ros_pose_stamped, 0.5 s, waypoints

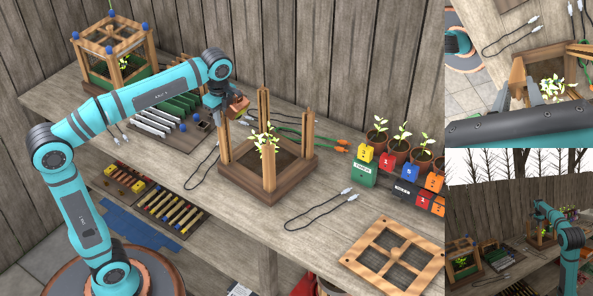R 520 -207 1101, 0 0 -100, 100 -8 0, 29. Base. Camera -479 -1197 2298, 51 52 -69, 65 -76 -9
pose: {position: {x: 0.5203, y: -0.2070, z: 1.1005}, orientation: {x: -0.734, y: -0.679, z: -0.002, w: 0.001}}
gripper: {position: 0.0293}
base: {forward: 0.0000, left: 0.0000, turn_left: 0.000}

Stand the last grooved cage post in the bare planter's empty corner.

pose: {position: {x: 0.5201, y: -0.2066, z: 1.0913}, orientation: {x: -0.734, y: -0.679, z: -0.001, w: 0.001}}
gripper: {position: 0.0176}
base: {forward: -0.0001, left: -0.0001, turn_left: 0.000}
